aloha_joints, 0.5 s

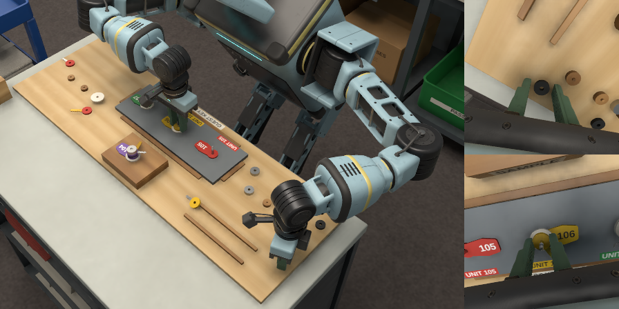R joints 133 15 -89 109 -79 90 91, 407 0 44, 0 0 -100, 6 -100 0, 25. L joints 137 70 -101 94 -84 92 -44, 506 460 24, 0 -1 -100, -92 -39 0, 34. Torso joints 335. Base. Camera 1026 804 1097, -46 -45 -76, -70 72 0
[2.388, 1.228, -1.770, 1.640, -1.473, 1.608, -0.765, 0.31, 2.314, 0.260, -1.561, 1.905, -1.384, 1.564, 1.585, 0.23, 0.335, 0.000, 0.000, 0.000]

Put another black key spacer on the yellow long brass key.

[2.402, 1.227, -1.759, 1.645, -1.466, 1.632, -0.758, 0.14, 2.326, 0.261, -1.548, 1.901, -1.368, 1.576, 1.583, 0.44, 0.335, 0.000, 0.000, 0.000]
